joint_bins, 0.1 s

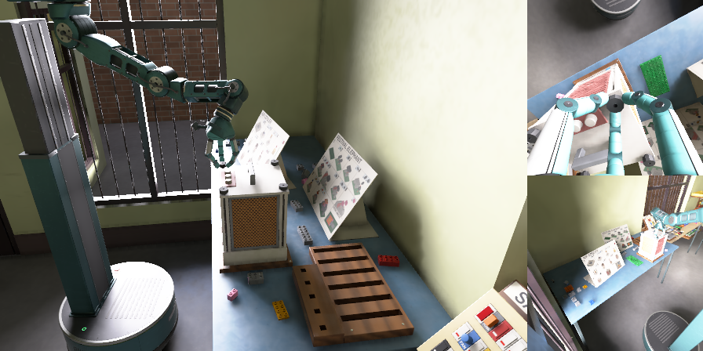R joints 14 57 36 -36 -114 -65, 579 -189 1060, 0 0 -100, 74 67 0, 24, tips 0 -21 153, 18 10 153, -18 10 153. Torso joints 828. Base. Camera 741 -1306 1565, -2 90 -44, 100 2 -1

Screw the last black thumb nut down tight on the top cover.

127 120 146 122 132 106 47 128 127 128 129 128 128 127 129 128 128 128 128 128
